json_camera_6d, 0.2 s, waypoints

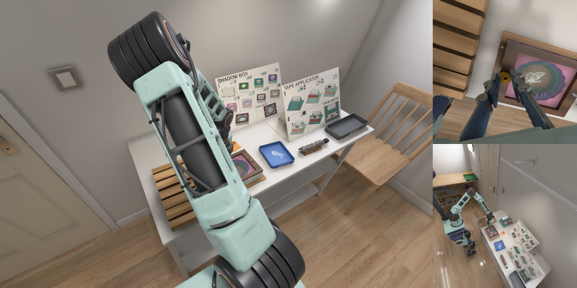R 9 107 831, -1 69 72, 49 -63 61, 24. Base. Head -29 46. Camera 767, 0 -70 -72
{"arm": {"position": [0.009, 0.107, 0.831], "rotation": [-0.872, -0.357, 0.335, 0.490, -0.626, 0.607], "gripper": 0.024}, "base": [0.000, 0.000, 0.000], "head": [-0.500, 0.799]}

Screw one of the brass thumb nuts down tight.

{"arm": {"position": [0.009, 0.109, 0.828], "rotation": [-0.547, -0.600, 0.584, 0.837, -0.390, 0.383], "gripper": 0.012}, "base": [0.000, 0.000, 0.000], "head": [-0.500, 0.799]}
